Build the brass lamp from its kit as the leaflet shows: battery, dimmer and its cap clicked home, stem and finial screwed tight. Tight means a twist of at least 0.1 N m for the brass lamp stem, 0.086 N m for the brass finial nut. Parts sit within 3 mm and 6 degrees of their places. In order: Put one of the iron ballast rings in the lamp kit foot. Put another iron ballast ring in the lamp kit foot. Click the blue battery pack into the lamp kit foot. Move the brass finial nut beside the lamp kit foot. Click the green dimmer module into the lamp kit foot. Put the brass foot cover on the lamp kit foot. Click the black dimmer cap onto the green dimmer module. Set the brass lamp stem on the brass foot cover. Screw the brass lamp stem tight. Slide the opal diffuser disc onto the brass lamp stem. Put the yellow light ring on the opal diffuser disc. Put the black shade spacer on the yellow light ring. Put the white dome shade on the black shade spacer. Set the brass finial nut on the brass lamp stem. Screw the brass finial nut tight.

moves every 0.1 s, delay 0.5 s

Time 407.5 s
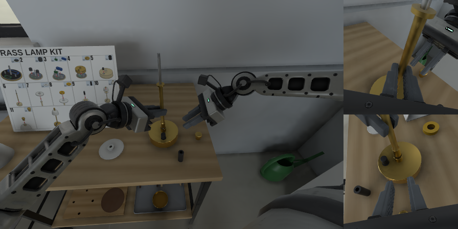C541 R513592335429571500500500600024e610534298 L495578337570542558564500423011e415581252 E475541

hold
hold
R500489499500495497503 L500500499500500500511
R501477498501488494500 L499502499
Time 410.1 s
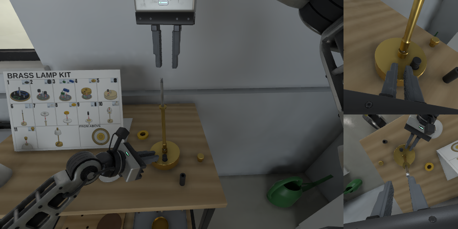C536 R496528335500600497401500515027e562496316 L487602329567551555563500423012e410587241 E476536

hold
hold
R500501501
hold
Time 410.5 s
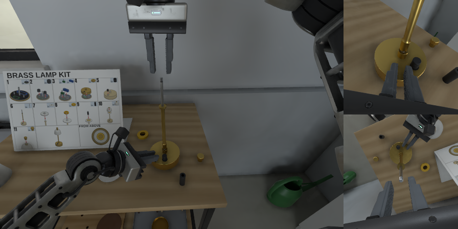C536 R495530335500600500400500509027e561496317 L487601329567551555563500422012e410587241 E476536

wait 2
R499509502500500500489
R499518502
R500523501
R500523501
R500520501
R500516501
R500509501
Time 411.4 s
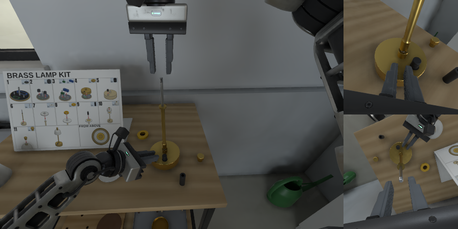C536 R495533335500600500400500509016e562498317 L487601329567551555563500423012e410587241 E476536

hold
hold
hold
R500500501499500500484
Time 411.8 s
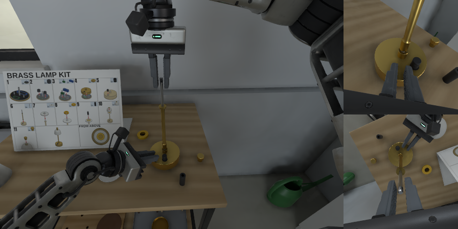C536 R495542335500600500400500509016e563501319 L487601329567551555563500423012e410587241 E476536

hold
hold
R500501500500500500500
R500501501500512500500
R500501501500534500500e500492497
